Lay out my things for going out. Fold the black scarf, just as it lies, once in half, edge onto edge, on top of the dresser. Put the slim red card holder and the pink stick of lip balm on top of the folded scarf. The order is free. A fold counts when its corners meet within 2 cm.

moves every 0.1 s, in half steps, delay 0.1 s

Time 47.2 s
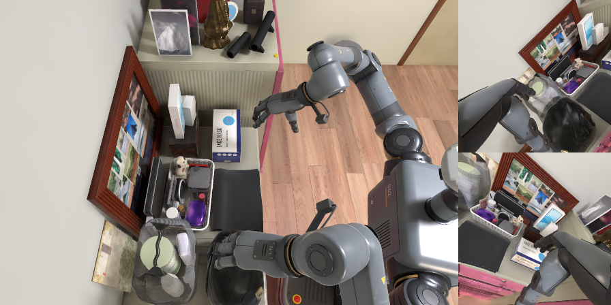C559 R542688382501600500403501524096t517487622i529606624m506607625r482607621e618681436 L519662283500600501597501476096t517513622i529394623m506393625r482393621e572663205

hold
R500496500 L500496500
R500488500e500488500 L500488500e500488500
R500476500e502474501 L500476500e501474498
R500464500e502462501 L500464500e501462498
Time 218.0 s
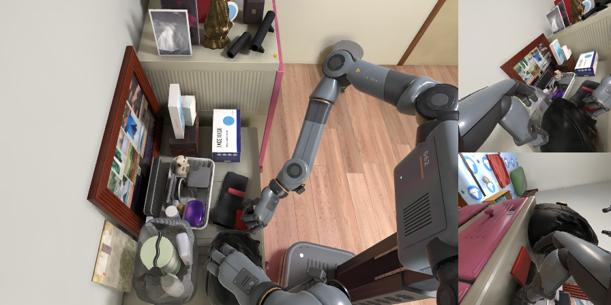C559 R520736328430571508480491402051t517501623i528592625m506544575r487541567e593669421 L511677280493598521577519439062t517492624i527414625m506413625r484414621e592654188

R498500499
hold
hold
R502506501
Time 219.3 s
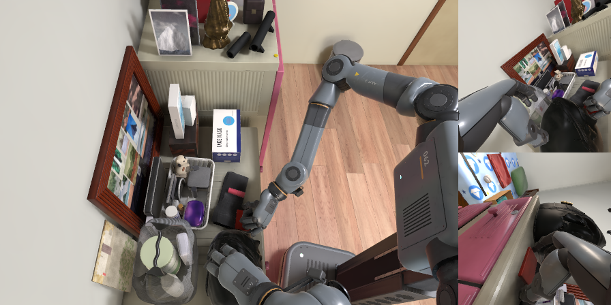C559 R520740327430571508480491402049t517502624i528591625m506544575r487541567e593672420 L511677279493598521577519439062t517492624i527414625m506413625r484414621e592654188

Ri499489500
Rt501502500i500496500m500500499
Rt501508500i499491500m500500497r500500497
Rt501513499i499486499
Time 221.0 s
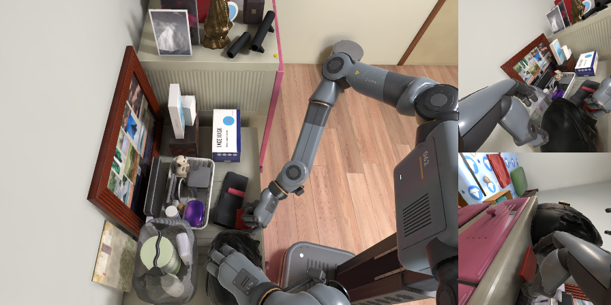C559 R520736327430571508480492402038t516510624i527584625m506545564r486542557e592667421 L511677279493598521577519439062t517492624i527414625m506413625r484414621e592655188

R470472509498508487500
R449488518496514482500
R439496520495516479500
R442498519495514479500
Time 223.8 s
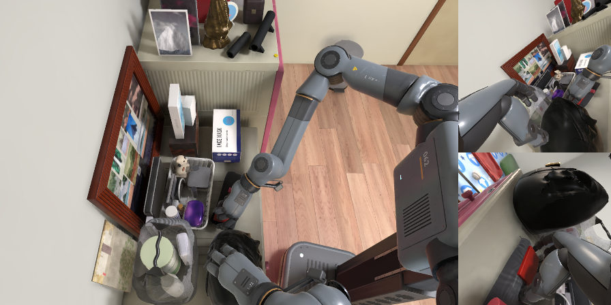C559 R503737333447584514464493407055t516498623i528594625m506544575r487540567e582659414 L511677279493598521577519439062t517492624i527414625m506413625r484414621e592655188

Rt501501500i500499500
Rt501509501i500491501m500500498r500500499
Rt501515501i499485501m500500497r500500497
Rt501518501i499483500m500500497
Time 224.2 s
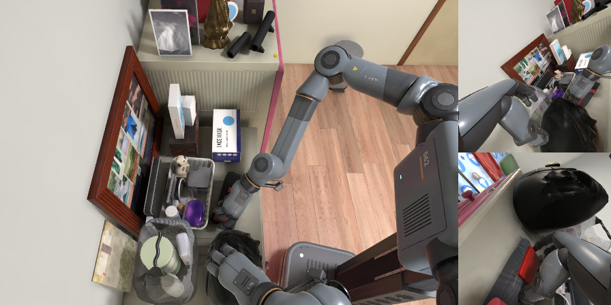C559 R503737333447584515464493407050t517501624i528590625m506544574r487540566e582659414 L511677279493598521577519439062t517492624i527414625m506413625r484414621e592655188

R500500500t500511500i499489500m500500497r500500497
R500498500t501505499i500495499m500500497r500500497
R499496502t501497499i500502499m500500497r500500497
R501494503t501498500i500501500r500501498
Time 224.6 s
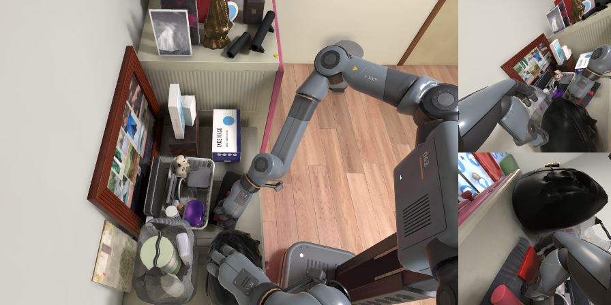C559 R503737333447584514464493407040t516508624i527584625m506544570r487540562e582659414 L511677279493598521577519439062t517492624i527414625m506413625r484414621e592655188

R502492501t501500500i500499500m500500501r500501501
R500492500m500500503r500500502
R500492500r500500503
R500492500m500500502
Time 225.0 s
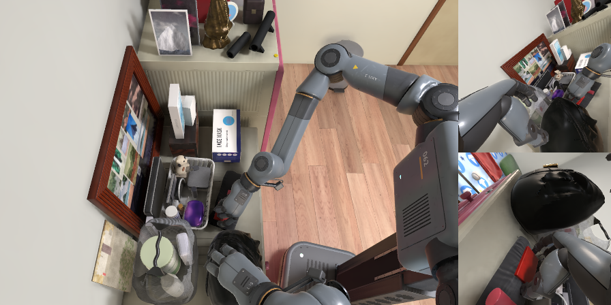C559 R503735333447584515464493407041t517507624i527585625m506544571r487541563e582657414 L511677279493598521577519439062t517492624i527414625m506413625r484414621e592655188

R500494500t500501500r500500502
Rm500500501
hold
Rm500500501
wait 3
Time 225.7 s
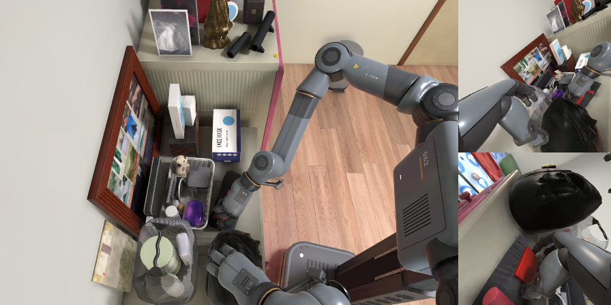C559 R503734333447584515464493407041t517507624i527585625m506544573r487541565e582657414 L511677279493598521577519439062t517492624i527414625m506413625r484414621e592655188

R503498499
hold
R500498500
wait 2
R498508499498502495500
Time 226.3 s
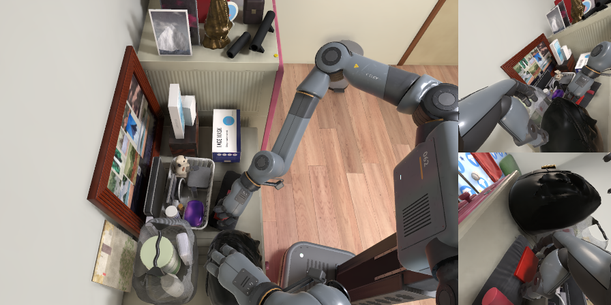C559 R503734333447584515464493407041t517507624i527585625m506544573r487541565e582656414 L511677279493598521577519439062t517492624i527414625m506413625r484414621e592655188

R497512496498504492500
R499508497498504495500i500499500
Rt500499500i500501500
R500500500t500498500i500502500
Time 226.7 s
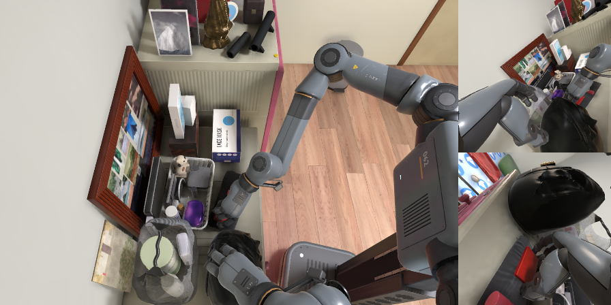C559 R503736333451586515461494408041t517507624i527585625m506544573r487541565e581656413 L511677279493598521577519439062t517492624i527414625m506413625r484414621e592655188

Rt500497500i500503500
Rt500497500i500503500
Rt500492500i501509500m500500501r500500501
Ri501509500
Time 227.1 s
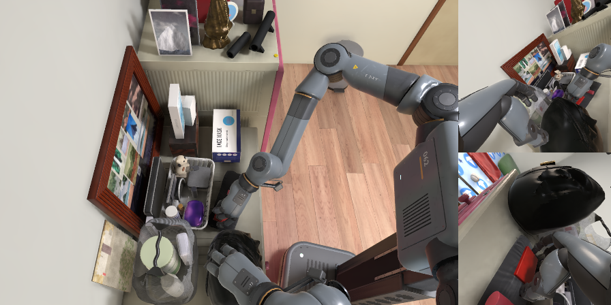C559 R503736333451586515461494408046t517503624i527588625m506544573r487541565e581656413 L511677279493598521577519439062t517492624i527414625m506413625r484414621e592655188

Rm500500501r500500501
Rt500498500m500500501r500500501
hold
hold
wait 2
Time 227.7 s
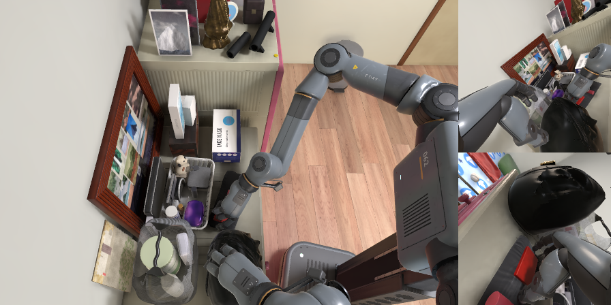C559 R503736333451586515461494408057t517497624i528596625m506544575r487541566e581656413 L511677279493598521577519439062t517492624i527414625m506413625r484414621e592655188

R500496500
R500492500
R500488500
R502488501
R502488501e496486498
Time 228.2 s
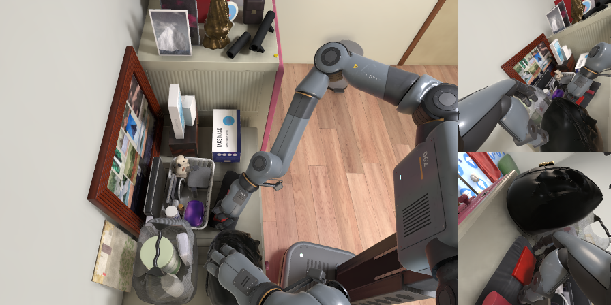C559 R503734332451586515461494408057t517497624i528596625m506544575r487541567e581655413 L511677279493598521577519439062t517492624i527414625m506413625r484414621e592655188

R502486501e496484498
R500476500e501478503
R501466503e500468504
R509454512e510456510
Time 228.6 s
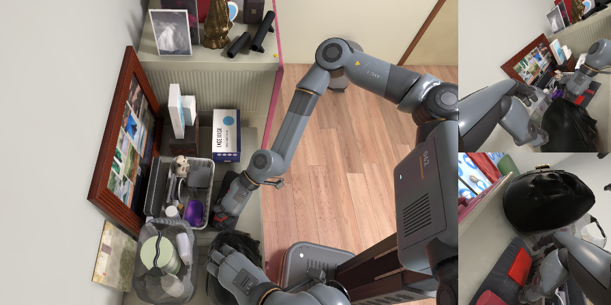C559 R503731333451586515461494408057t517497624i528596625m506544575r487541567e581651413 L511677279493598521577519439062t517492624i527414625m506413625r484414621e592655188

R520444522e523450521
R538446539e542450536
R552448555e560446546
R558446565e574444549
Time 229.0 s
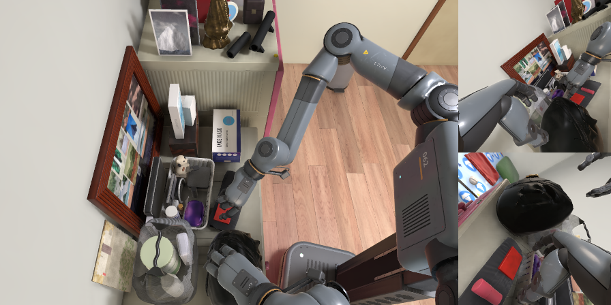C559 R508719339451586515461494408057t517497624i528596625m506544575r487541567e589638421 L511677279493598521577519439062t517492624i527414625m506413625r484414621e592655188

R560448566e579446543
R559448563e584446534
R558448561e591446529
R556450560e595452522
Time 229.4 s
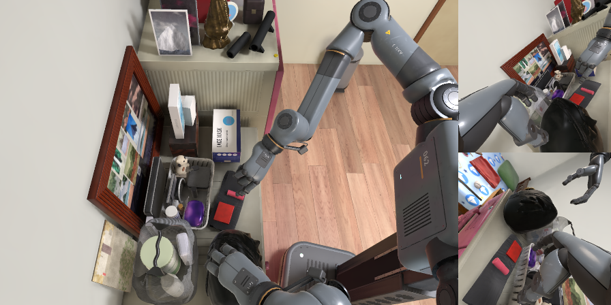C559 R521707353450586515461493408057t517497624i528596625m506544575r487541567e608627430 L511677280493598521577519439062t517492624i527414625m506413625r484414621e592655188

R552454555e591454512
R540464544
R527476530
R512490516
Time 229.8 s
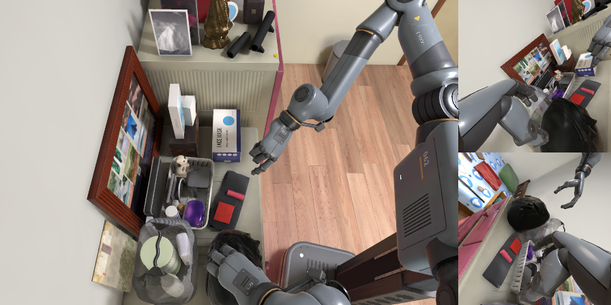C559 R530699363450586514462493408057t517497624i528596625m506544575r487541567e622621432 L511677279493598521577519439062t517492624i527414625m506413625r484414621e592655188

hold
hold
hold
R500498500
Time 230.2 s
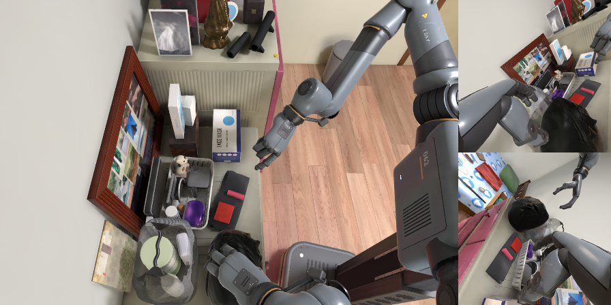C559 R531697365451586514462494408057t517497624i528596625m506544575r487541567e625620432 L511677279493598521577519439062t517492624i527414625m506413625r484414621e592655188

hold
hold
hold
hold
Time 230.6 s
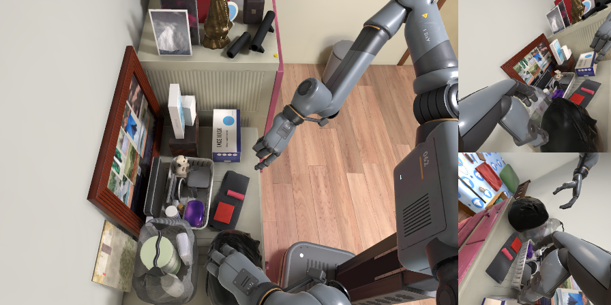C559 R531697365451586515462494408057t517497624i528596625m506544575r487541567e625619432 L511677279493598521577519439062t517492624i527414625m506413625r484414621e592655188

hold
hold
hold
hold
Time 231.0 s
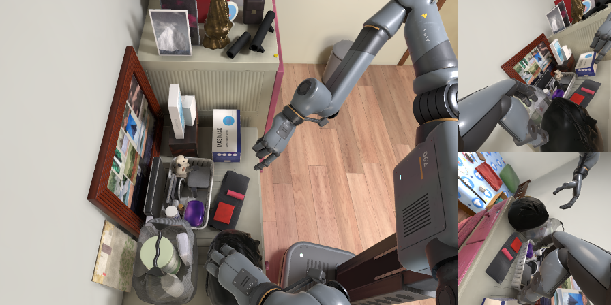C559 R531697365451586515462494408057t517497624i528596625m506544575r487541567e625619432 L511677279493598521577519439062t517492624i527414625m506413625r484414621e592655188

hold
hold
hold
hold
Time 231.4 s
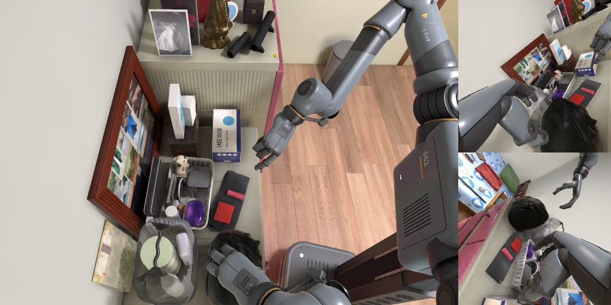C559 R531697365451586515462494408057t517497624i528596625m506544575r487541567e625619432 L511677279493598521577519439062t517492624i527414625m506413625r484414621e592655188

hold
hold
hold
hold
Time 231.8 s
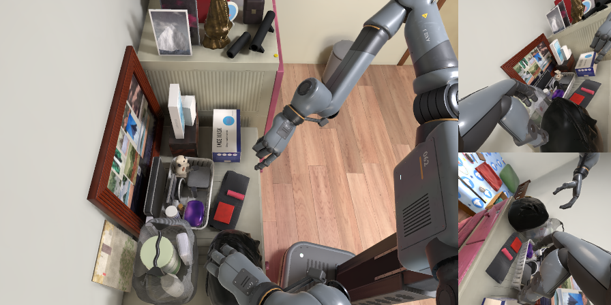C559 R531697365451586515462494408057t517497624i528596625m506544575r487541567e625619432 L511677279493598521577519439062t517492624i527414625m506413625r484414621e592655188

done
